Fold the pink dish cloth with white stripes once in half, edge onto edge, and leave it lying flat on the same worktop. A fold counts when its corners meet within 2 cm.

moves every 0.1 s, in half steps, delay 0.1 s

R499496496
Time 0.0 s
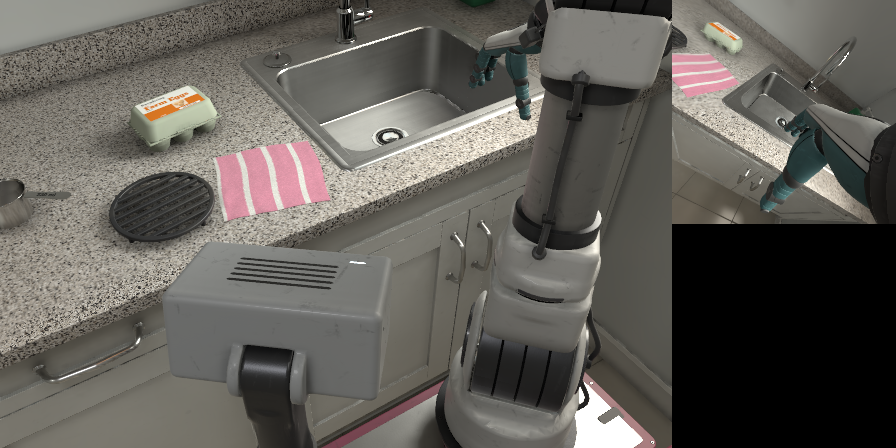C542 R561635470500600500451500587096t515488623i521606624m504606625r487607622e551541367

Rm500498500
Ri498500500m500481499r500489501
Ri496500500m500456485r500458494
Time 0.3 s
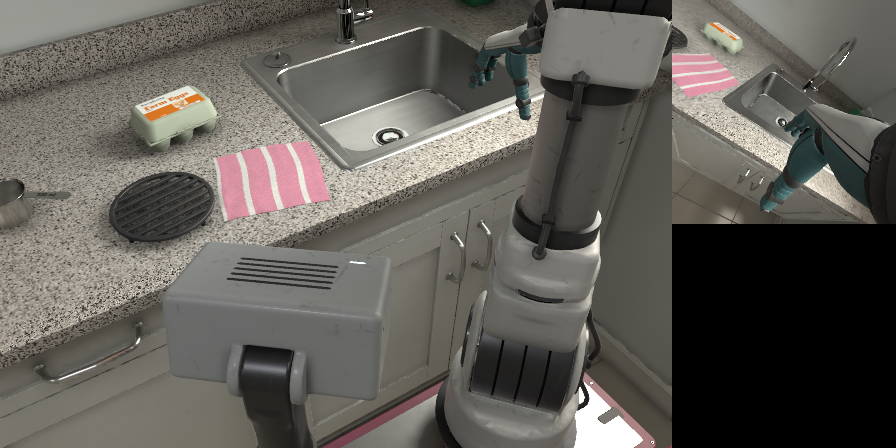C542 R561635470500600500451500587096t515488623i521606624m504605625r487607622e551541367

Ri495500500m502444462r502436467
Rm502457456r503447447
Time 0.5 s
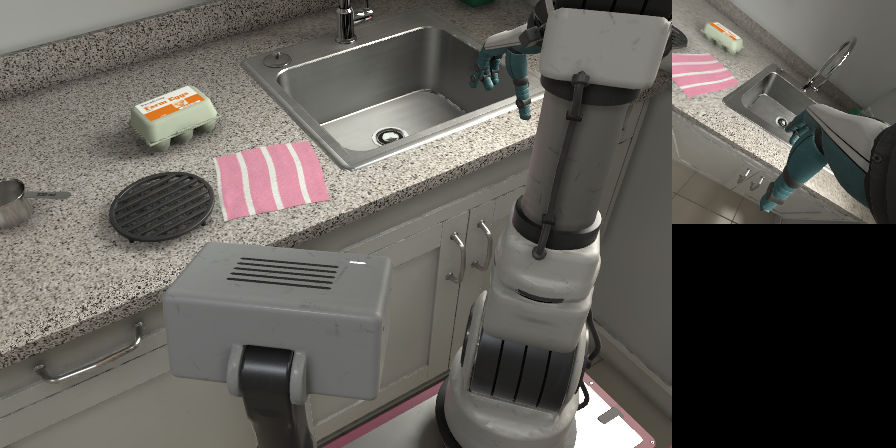C542 R561635470500600500451500587087t515488623i518605624m504574619r487580621e551541367

Ri498500500m502480467r502475456
Rm501495486r501495477
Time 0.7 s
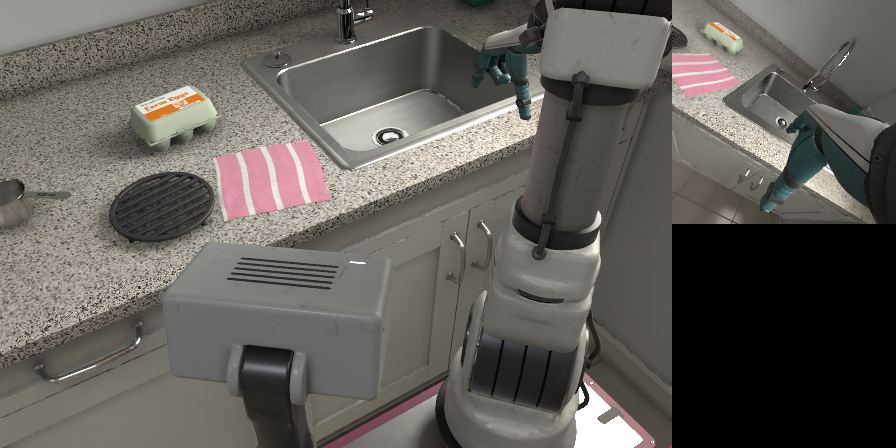C542 R561635470500600500451500587072t515488623i516604624m506546586r490540582e551541367

Rm500498493r500499493
Rt500501500i499499500m500500495r500500495
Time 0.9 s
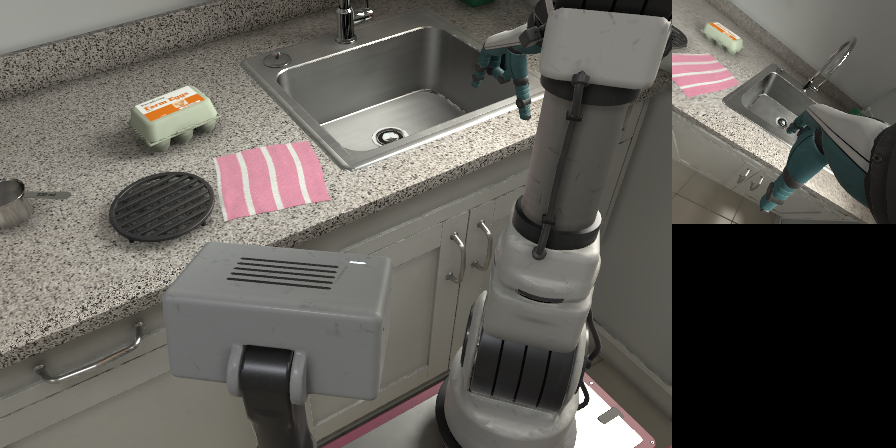C542 R561635470500600500451500587072t515488623i516605624m506543579r490539571e551541367

R484500496500502500500t500511501i499489501r500501496
R460506493500504500500t500512501
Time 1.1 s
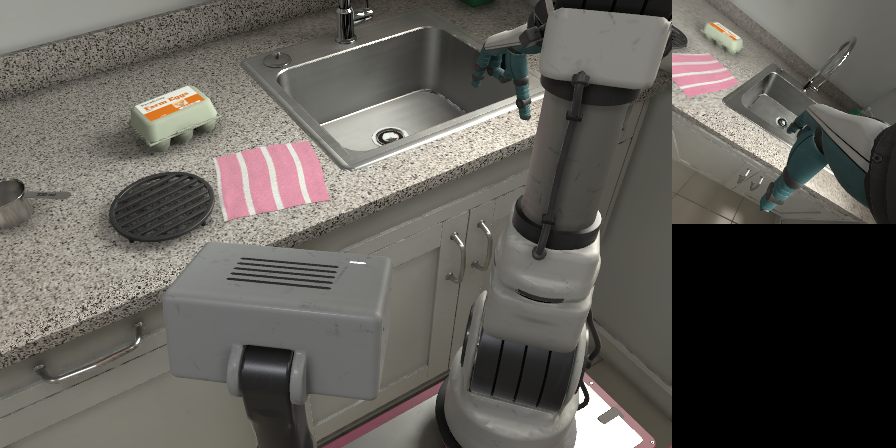C542 R561635470500600500451500587070t515489623i515604624m506543575r490539568e551541367

R434512488500506500500t500515501i500485501
R413516486502508499500t500513500i500487500
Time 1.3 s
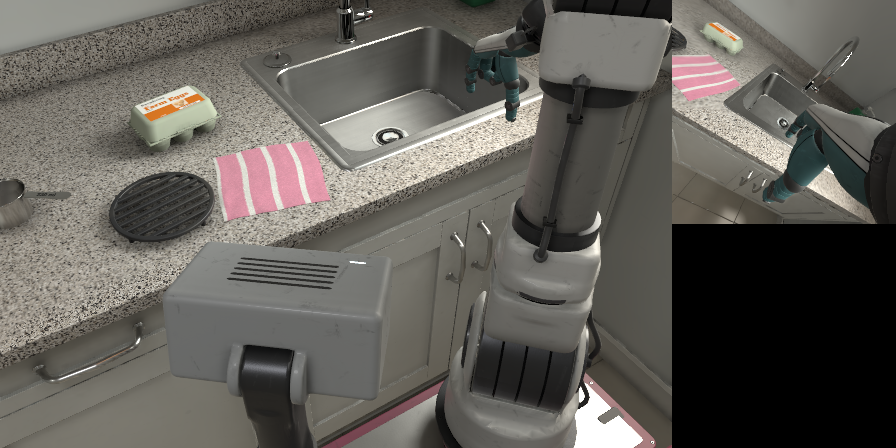C542 R555636469500600500452500588056t515498624i515595625m506543574r490540566e550541365

R404520486502510499500t500513500i500487500
R404522486500510500500t500513500i500488500
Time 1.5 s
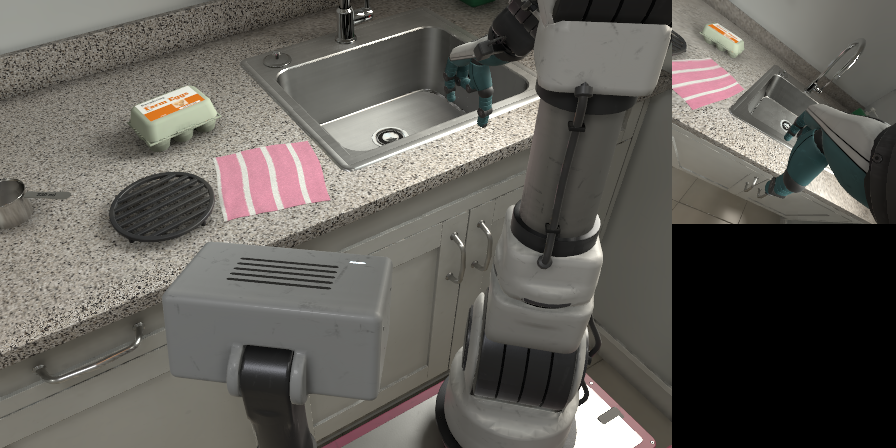C542 R545639468500600500455500590044t515506624i515586625m506543574r490540566e548540363

R404524486500510500500t500512500i500488500
R406524486500510500500t500510500i500489500
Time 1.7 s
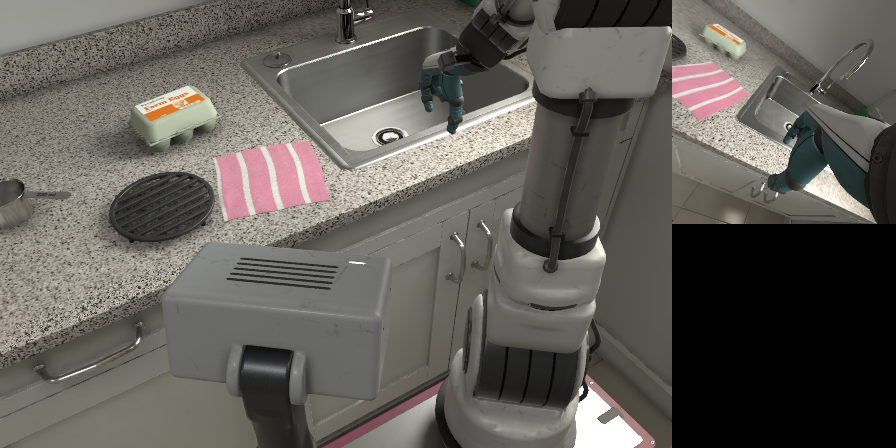C542 R535642467500600500459500591033t515514624i515579625m506543574r490540566e547540361

R406526486500510500500t500509500i500495500
R411530486500510500500t500502500i500496500
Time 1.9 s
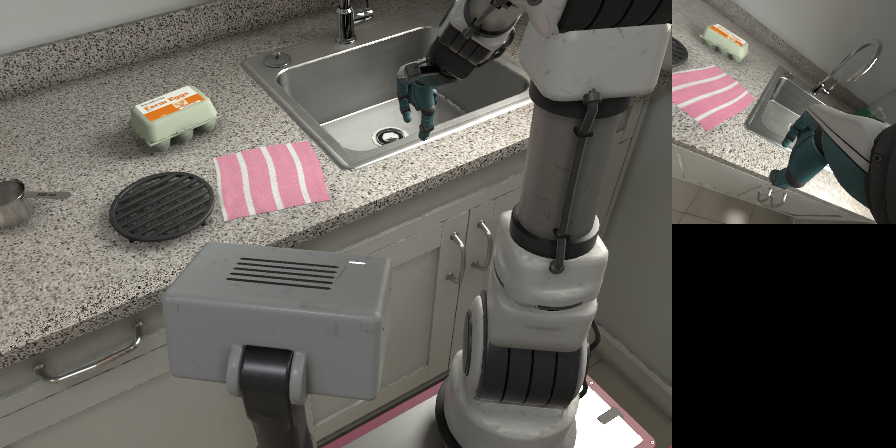C542 R525645466501600500463501593023t515520624i515572625m506543574r490540566e546540361

R421528487501510502500t500502500
R438520489501508502500i500496500
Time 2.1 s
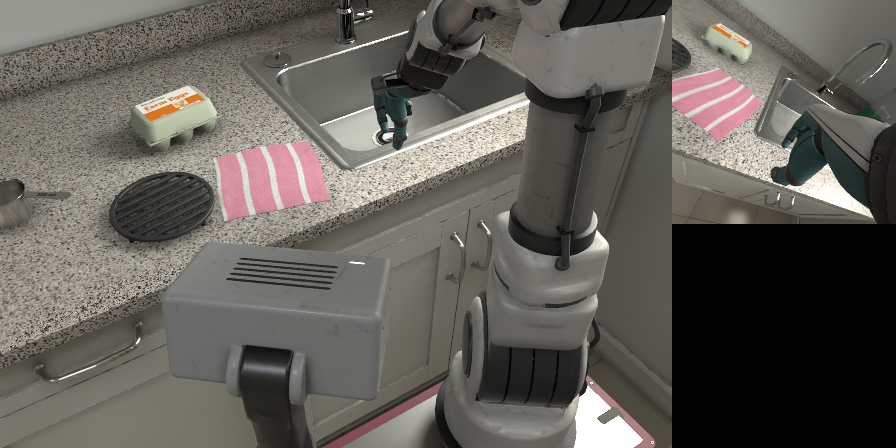C542 R516648464501600500466501594020t515522624i515571625m506543574r490540566e545541363

R447518490500506500500t500510498i501490498m500500498r500500498
R452518493500506500500t500503500i500497500m500500501r500500499
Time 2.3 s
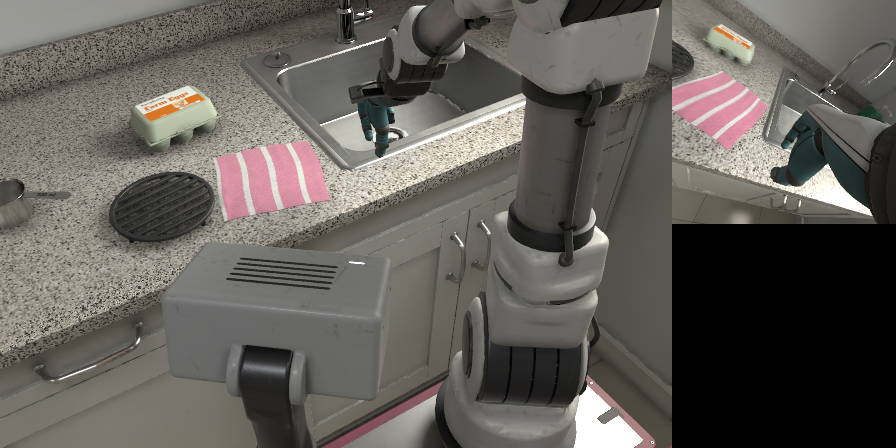C542 R509651463500600500468501595019t515523624i515569625m506543574r490540566e545541365

R452520493502506501500t500501500i500502500m500500501r500500501
R454522493501506502500t500497501i499505501r500500501
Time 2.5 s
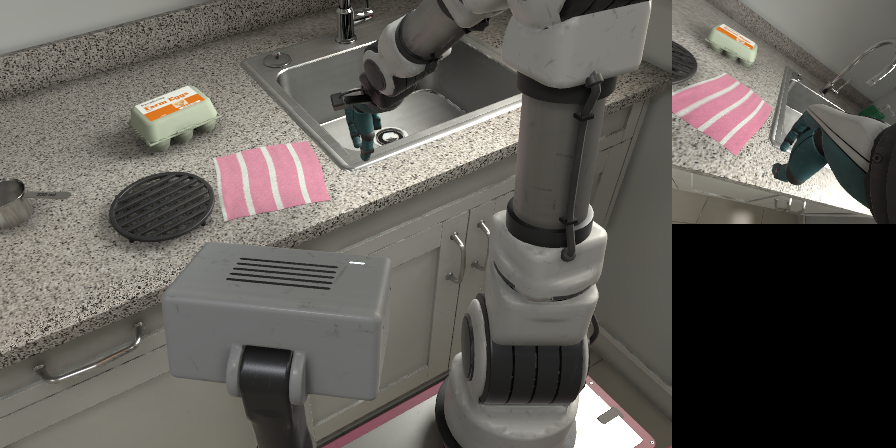C542 R504653463500600500470500595012t515527624i516565625m506543573r490540565e544541368

R452524491500506500500
R458522493502506499500
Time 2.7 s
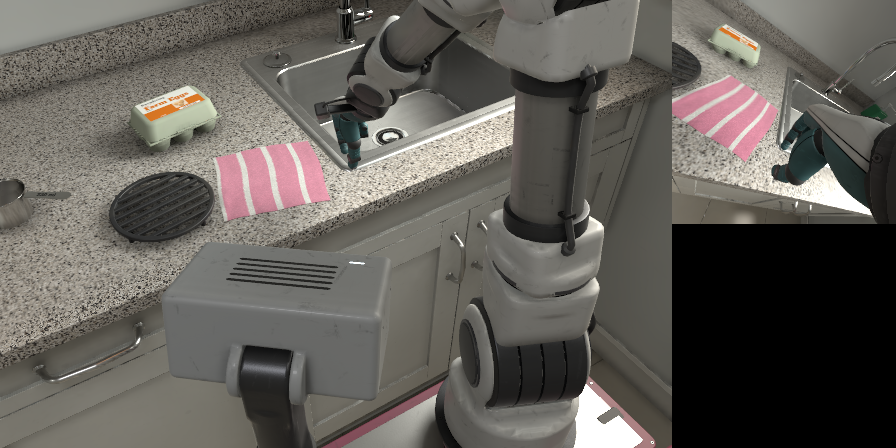C542 R499656462500600499472501596016t515525624i515569625m506543574r490540566e543541371

R465516494502506499500t500499500
R480510495
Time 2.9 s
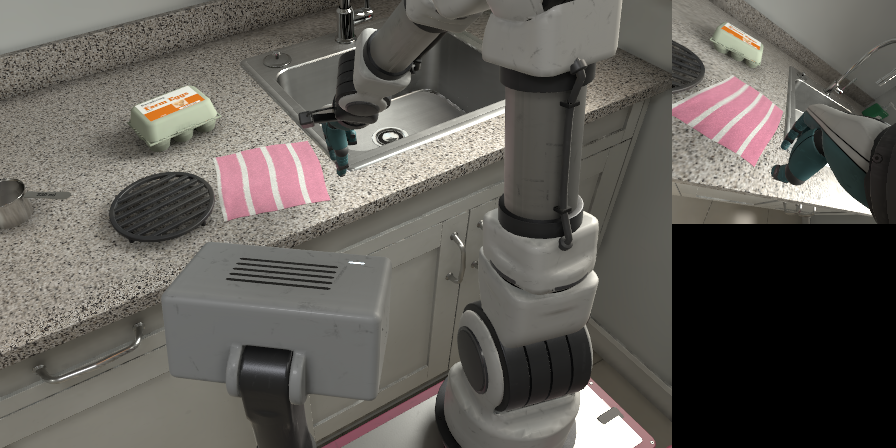C542 R494659461500600500474500597016t515525624i515569625m506543574r490540566e540542374

hold
R499498498501500502500
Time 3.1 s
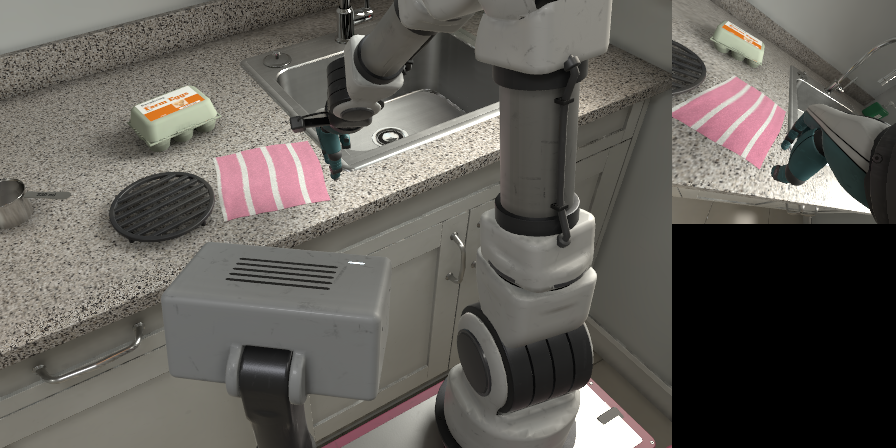C542 R493660461501600500475500597017t515524624i515569625m506543574r490540566e539542376

hold
hold
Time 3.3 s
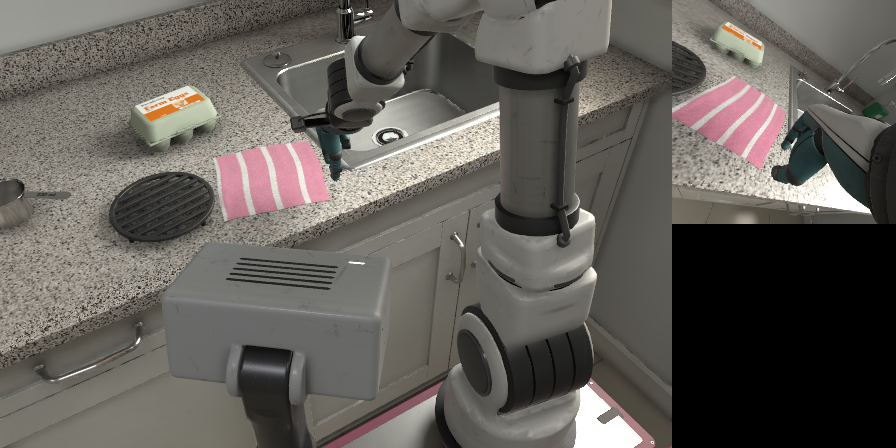C542 R493660461500600500475500597017t515524624i515569625m506543574r490540566e539542376

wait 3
R501494496
hold
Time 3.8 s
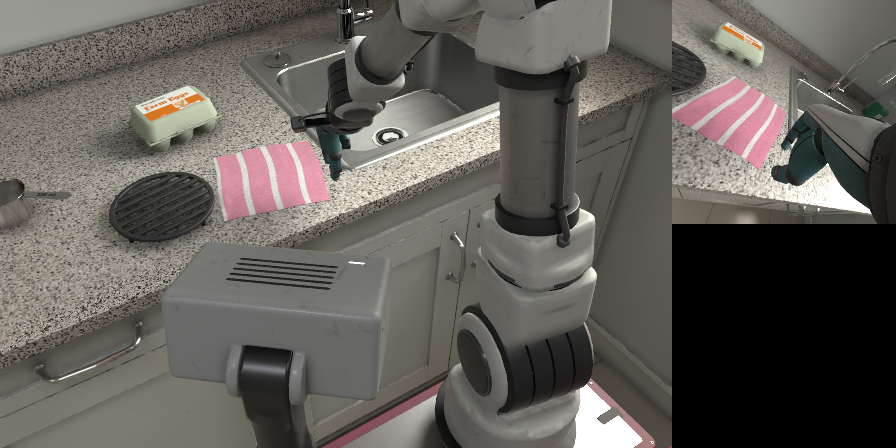C542 R493660461500600500475500597017t515524624i515569625m506543574r490540566e539542376

hold
hold
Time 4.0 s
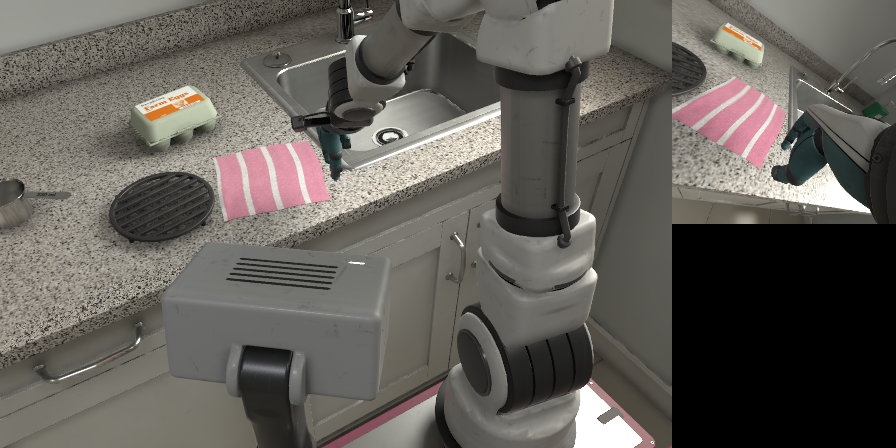C542 R493660461500600500475500597017t515524624i515569625m506543574r490540566e539542375

R495502497
R485518500504500501500
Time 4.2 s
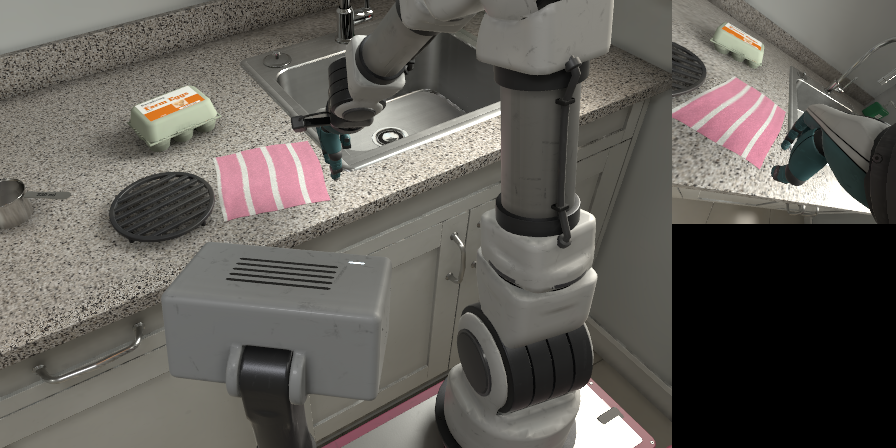C542 R493660461500600500475500597017t515524624i515569625m506543574r490540566e539542375

R476536503506500500500
R473544501504500501500
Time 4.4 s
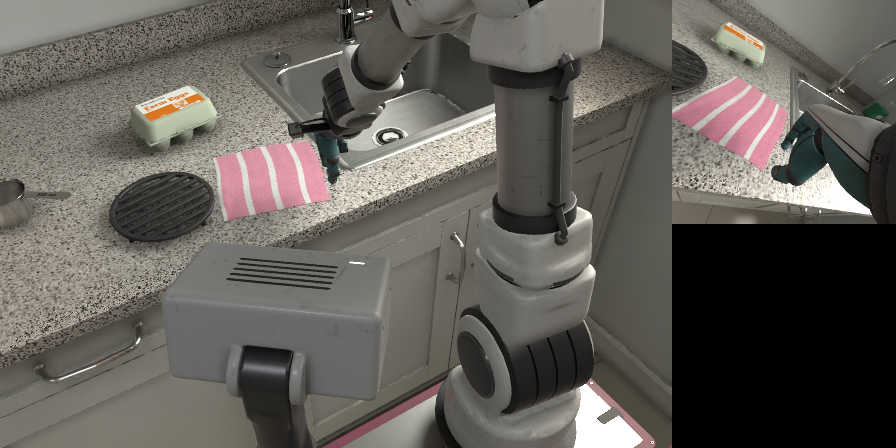C542 R491663462500600502475498597017t515524624i515569625m506543574r490540566e538543377

R480542502
R488532501
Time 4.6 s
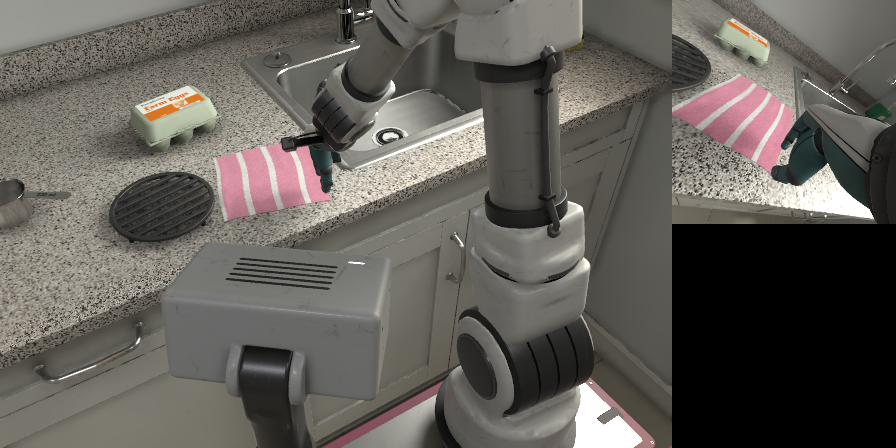C542 R488668462500600503475497597017t515524624i515569625m506543574r490540566e534544382

R494522500
R497514497
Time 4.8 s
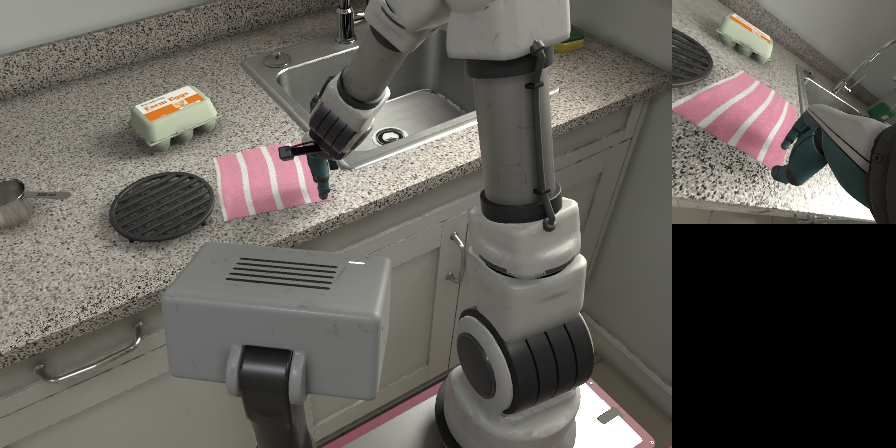C542 R487672463499600503475497597017t515524624i515569625m506543574r490540566e533546387

R499512496
R501508498
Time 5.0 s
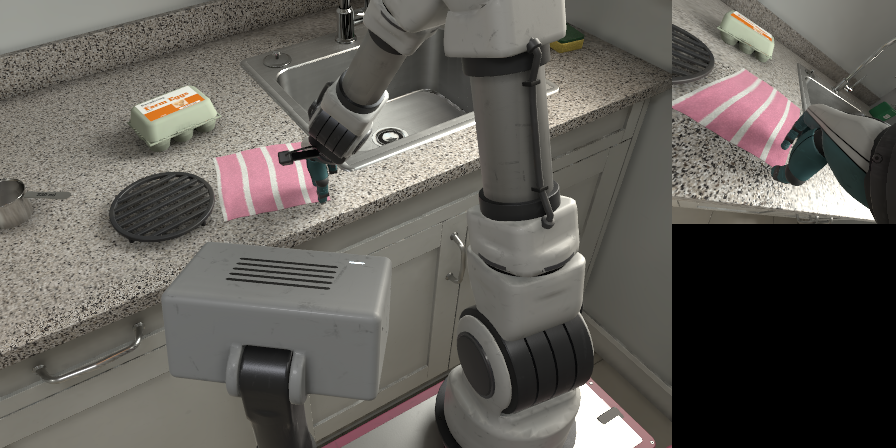C542 R487674462499600503475497597017t515524624i515569625m506543574r490540566e532546389

R499508498
R499506498
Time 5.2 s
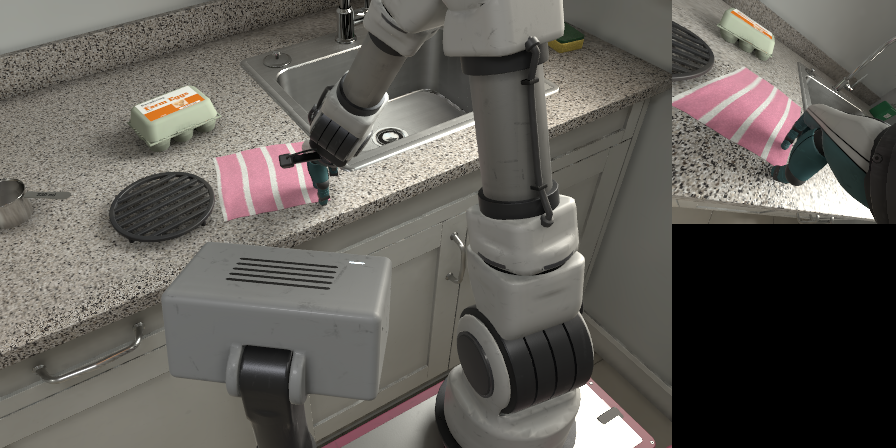C542 R487674462499600503475497597017t515524624i515569625m506543574r490540566e532547390

hold
hold
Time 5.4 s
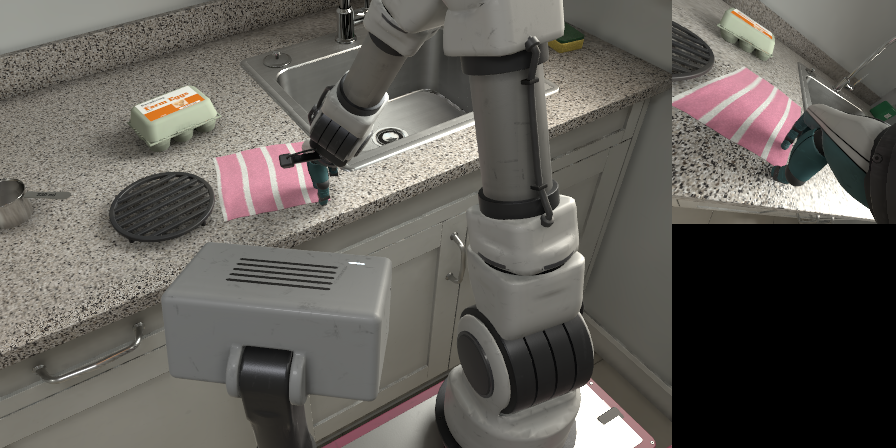C542 R487675462499600503475497597017t515524624i515569625m506543574r490540566e532547390

Rt500502500i500497500
R498504501i500497499
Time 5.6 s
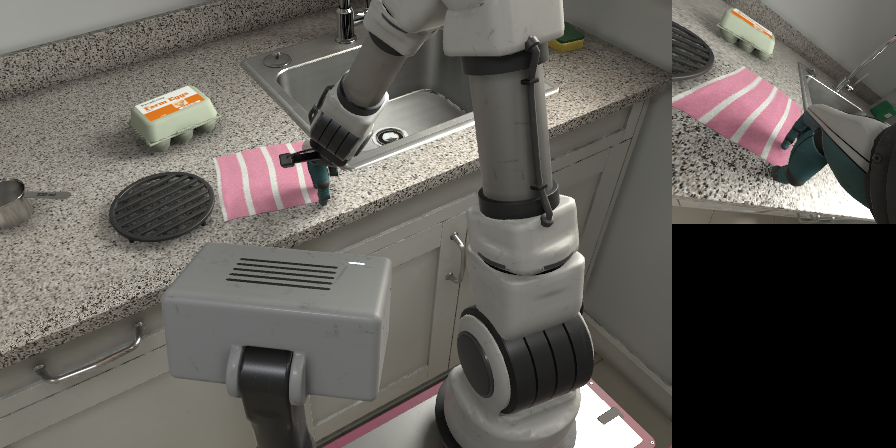C542 R487675462499600503475497597017t515524624i515569625m506543574r490540566e532547390

R497502503t501507499i501492498m500500498r500500498
R497502505t501513497i501489497m500500497r500500497
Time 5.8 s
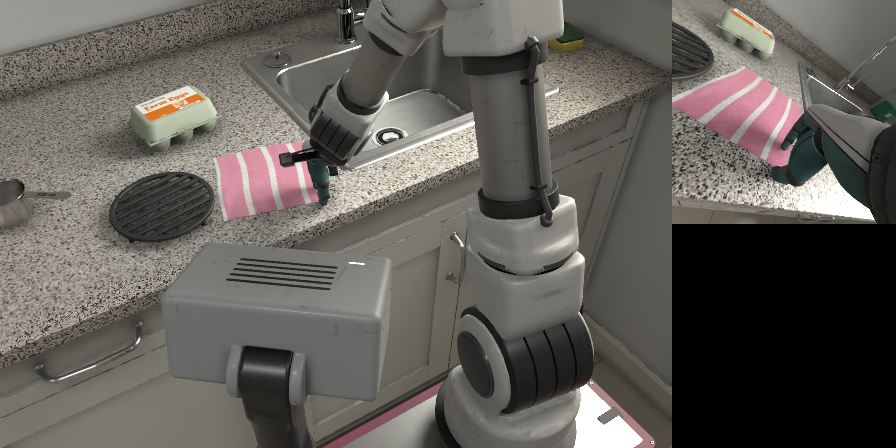C542 R487675463499600503475497597017t515523624i515567625m506543574r490540566e532547390

R498500507t501515497i501489497m500500497r500500497
R498498507t501510498i501494499m500500497r500500497
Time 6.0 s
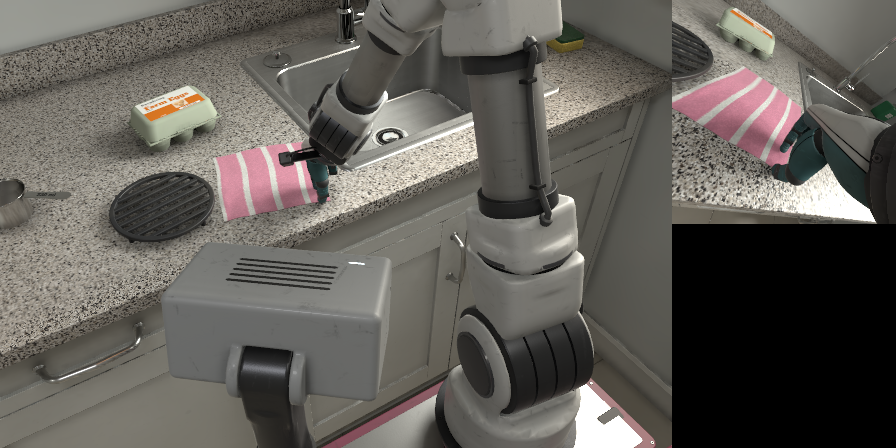C542 R487675463499600503475497597006t516530623i516560623m506543572r490540564e532547391

R497496503t500506499i500496499m500500497r500500497
R497496503i500498500m500500497r500500497
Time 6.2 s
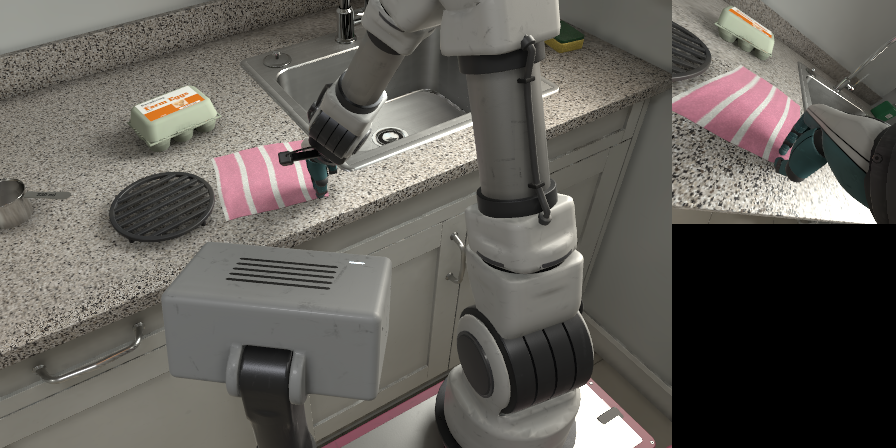C542 R486675464499600503475497597000t516536622i517556622m506543570r490540562e532547392

R497496505t499496503i499504503m500500505r500500504
Rt499496503
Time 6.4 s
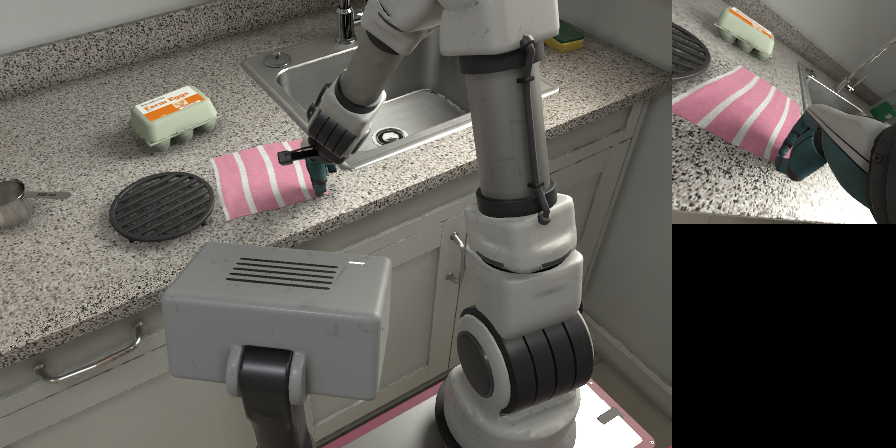C542 R486675465499600503475497597000t516538621i517555622m506543569r490540560e532548392

R498496501t499498502i499503502r500500505
Rt499502501i500498501
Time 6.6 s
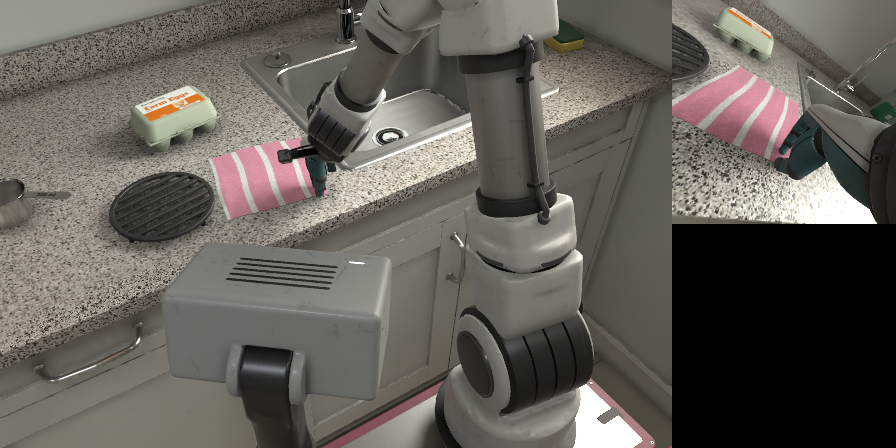C542 R486675466499600503475497597000t515536624i516559625m506543574r490540565e532548392

R499500498i500496500
R499502498t500504500i500496500
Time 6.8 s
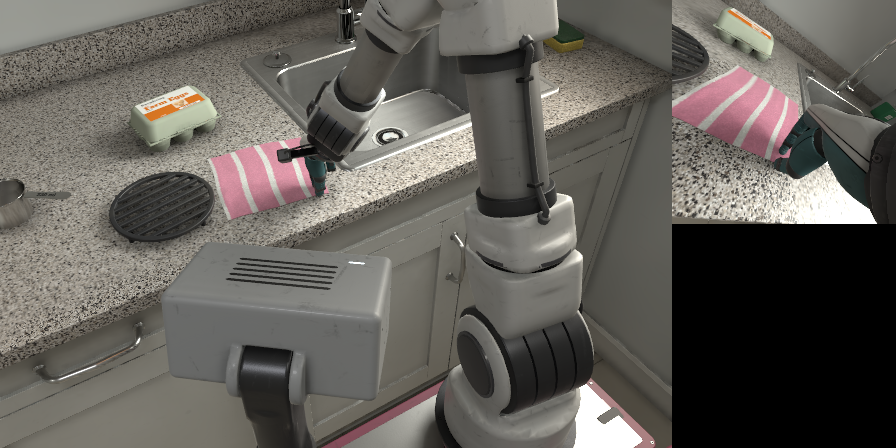C542 R486675466499600503475497597000t515536624i516558626m506543575r490540566e532548392

Rt500505500i501494500
Rt500506500
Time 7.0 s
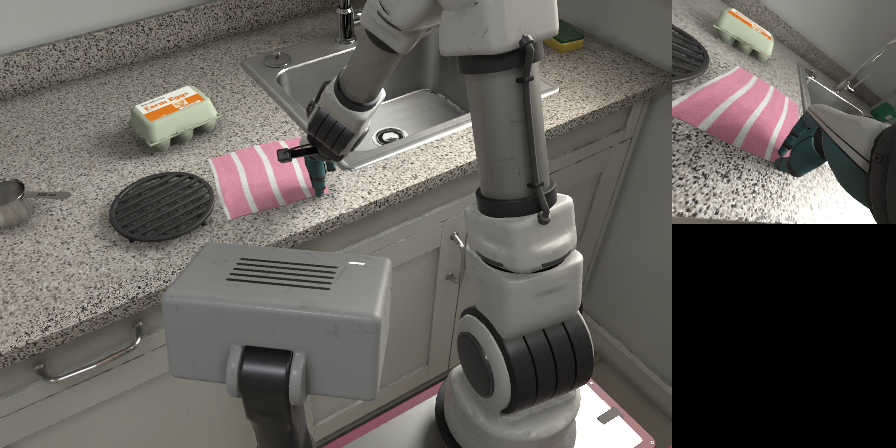C542 R486674466499600503475497597000t515536625i516556626m506543575r490540566e532548392

Ri501494499
Rt501506500i501497499
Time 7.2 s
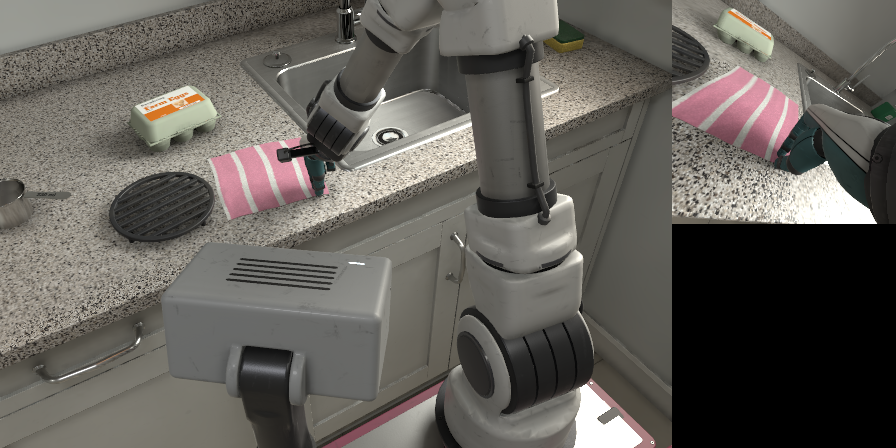C542 R486674466499600503475497597000t514537625i517553626m506543575r490540566e532548392

R502496499t501488498i498515500
R502484499t501483498i498519501
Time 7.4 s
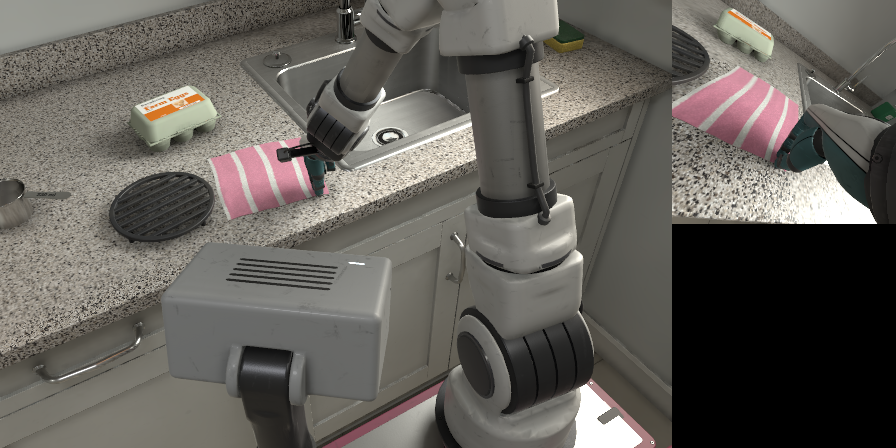C542 R486674466499600503475497597000t515538626i517551625m506543575r490540566e532548392

R502478499500498500500t500484498i498516500
R502478501500494500500t500493499
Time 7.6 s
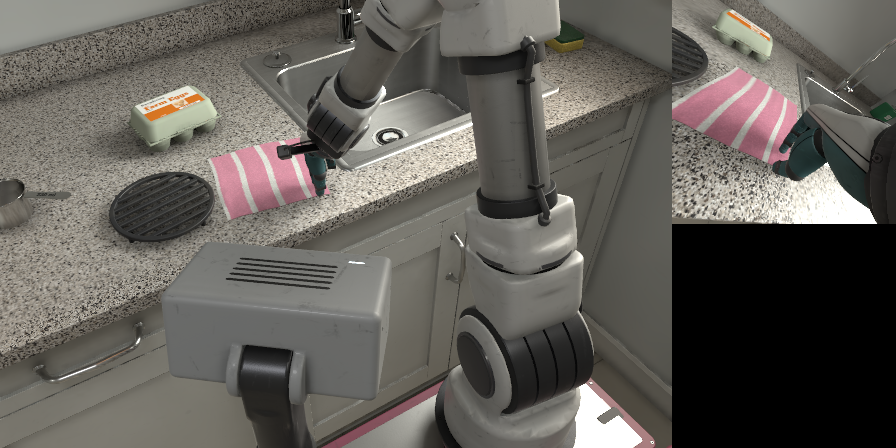C542 R486673466499600503475497597012t515527624i515565626m506543575r490540566e532547391

R501486504499492498500
R501494504498494499500t500501501
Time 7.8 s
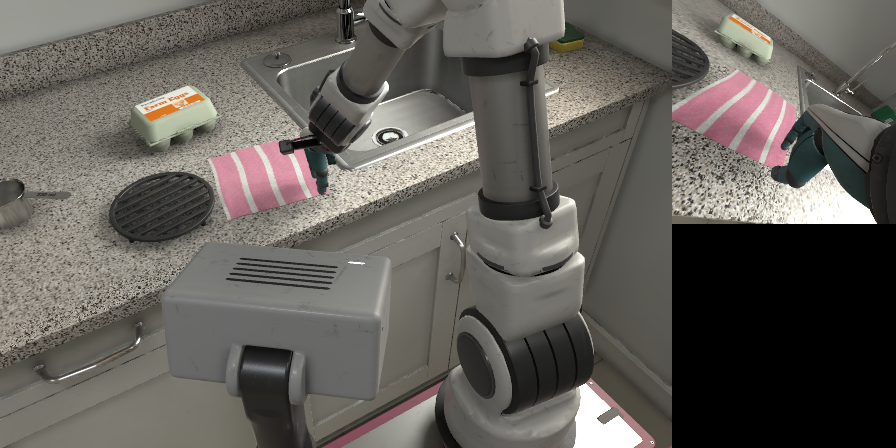C542 R486671466499600503472497596018t515523624i515568626m506543575r490540566e532547389

R500500500498496501500
R499506498
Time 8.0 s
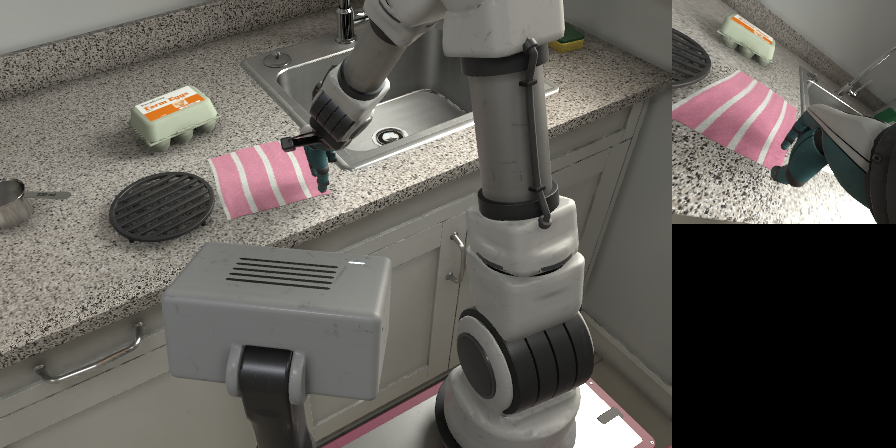C542 R486671467500600502470498595018t515524624i515569626m506543575r490540566e532547389

R499512498
R499514498
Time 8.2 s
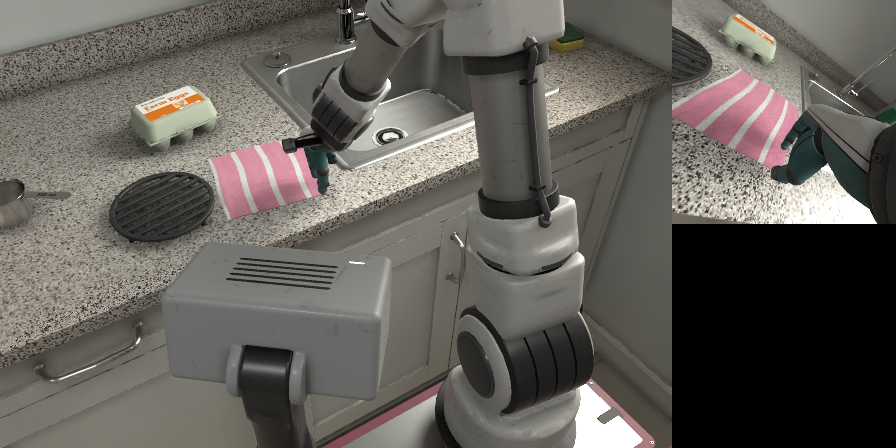C542 R486672467499600501470498595017t515524625i515569626m506543575r490540566e533547390

R499510498
R499506498
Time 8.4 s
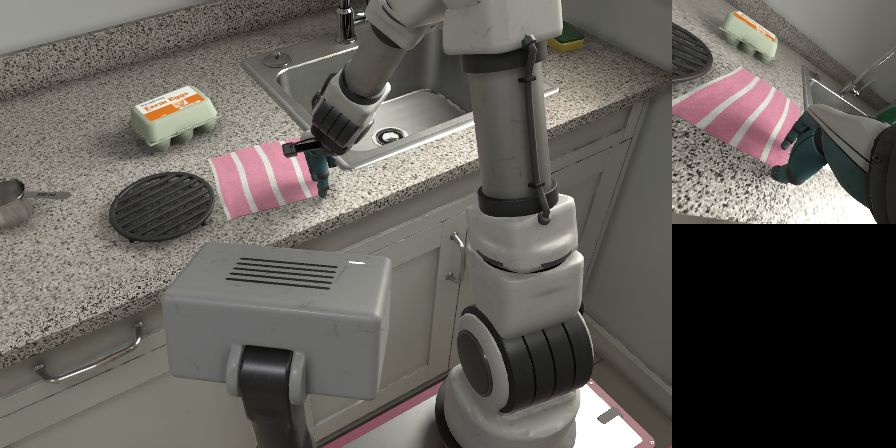C542 R486674467499600501470499595017t515524625i515569626m506543575r490540566e533548392

R499504498
hold
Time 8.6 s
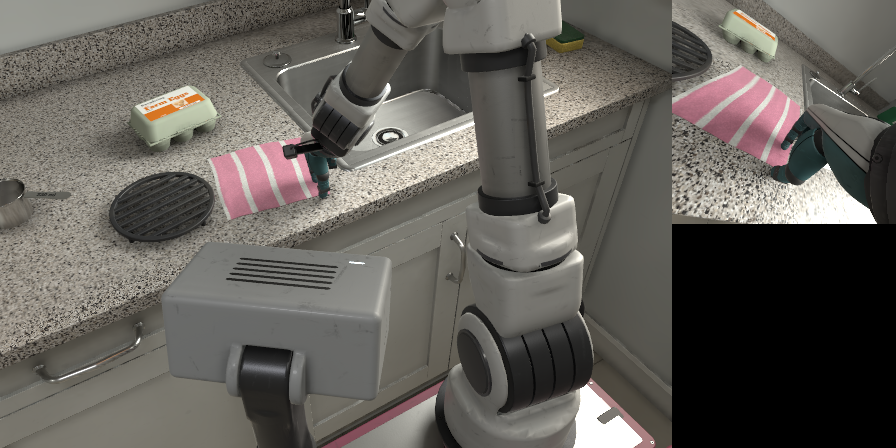C542 R486674467499600501470498595017t515524625i515569626m506543575r490540566e533548393

hold
R499502496498500499500
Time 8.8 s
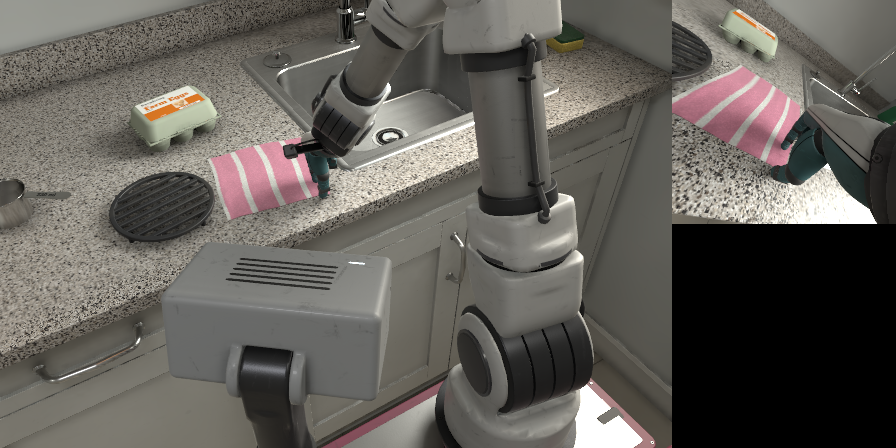C542 R487675467499600501470499595017t515524625i515569626m506543575r490540566e533548393

hold
R499502498498500499500
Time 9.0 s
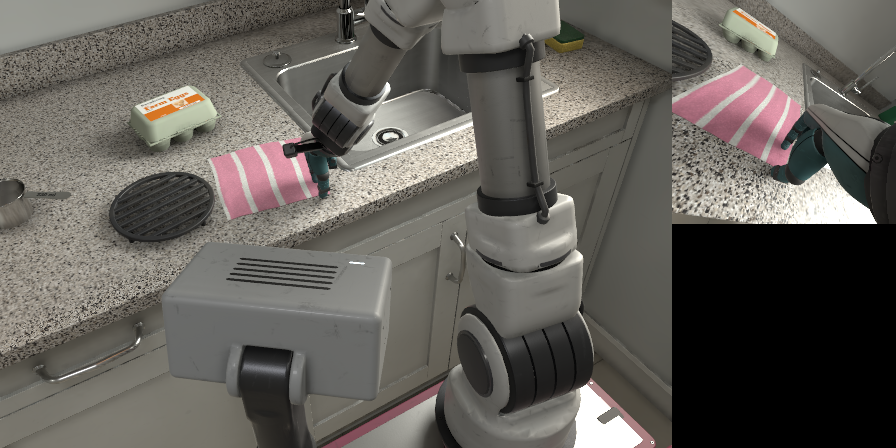C542 R486675467500600500470500595017t515524625i515569626m506543575r490540566e532548393

Rt500500499i500501500
hold
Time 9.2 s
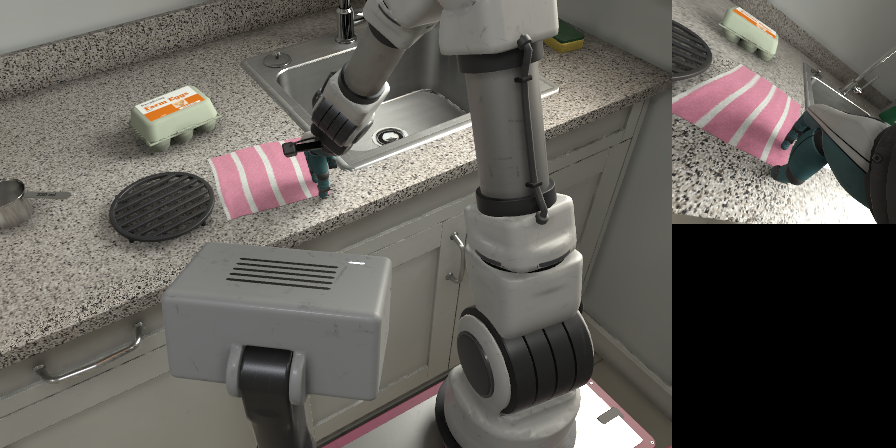C542 R486675467500600500470500595017t515524625i515568625m506543575r490540566e532548393

hold
Ri500501500
R498502501t500504500i500496499m500500499
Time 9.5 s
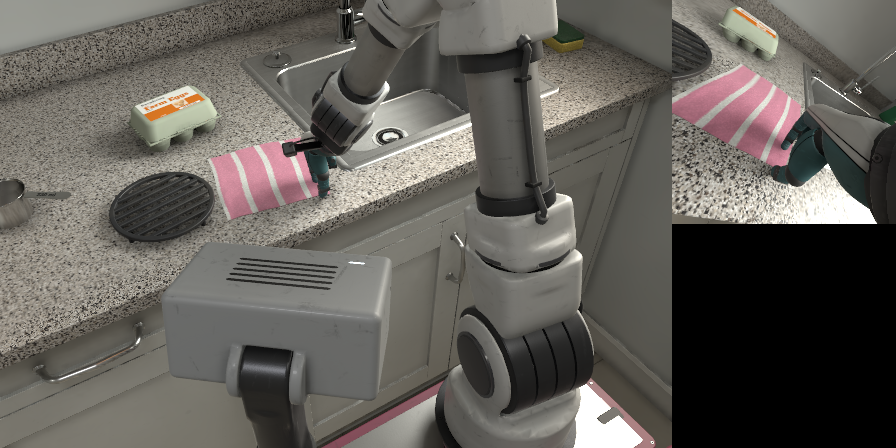C542 R486675467500600500470500595017t515524624i515568625m506543575r490540566e532548393

R497502503500498500500t500509499i501491498m500500497r500500497
R497500503t501512497i502488497
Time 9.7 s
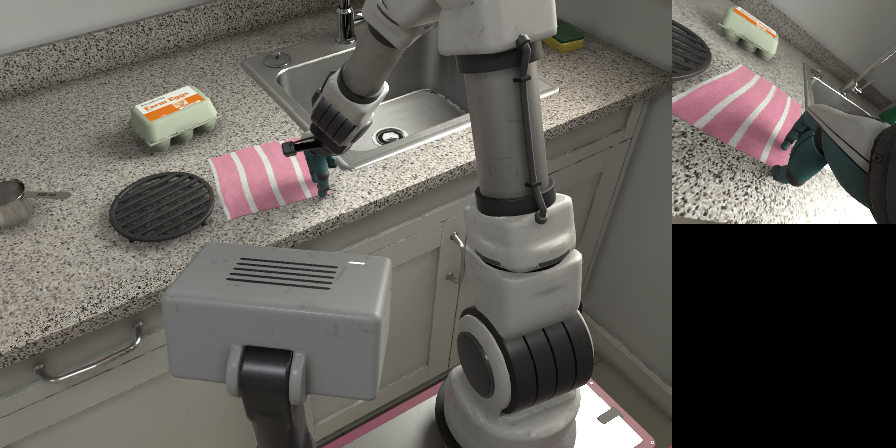C542 R486675468500600500470500595014t515526624i515566625m506543574r490540566e531548393

R499500502500500500500t501512497i502489497m500500497r500500497
R497500503t501509498i501492498m500500497r500500497
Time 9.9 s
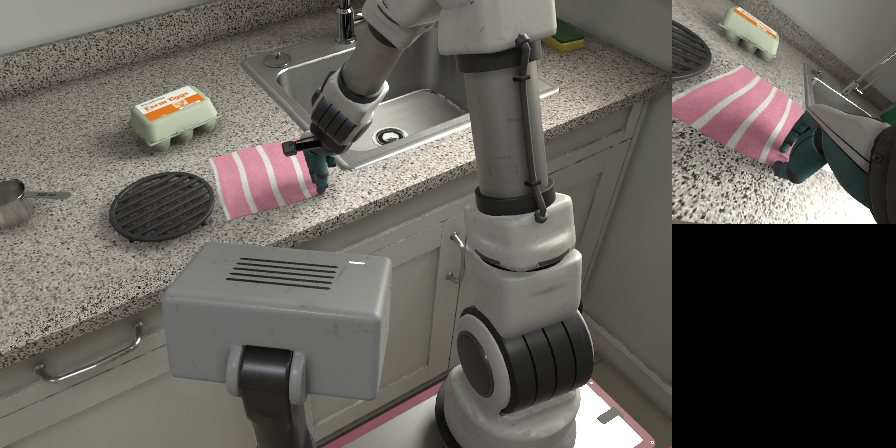C542 R486675468500600500469500595003t516533622i516559623m506543572r490540563e532548394

R499500504m500500497
R499500504t500503500i500497500m500500497r500500497
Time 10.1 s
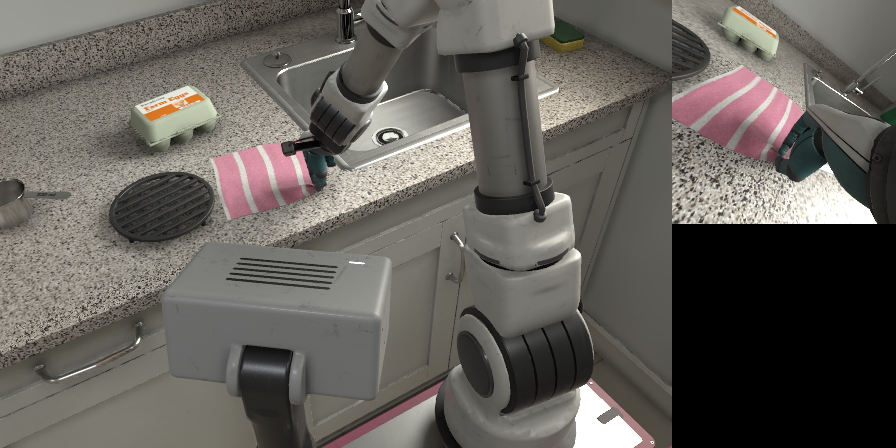C542 R486675469500600500469500595000t516538621i517554622m506543570r490540562e531549395

R497502505t500504500i500497500m500500497r500501497
Rt500505499i501496499m500500497
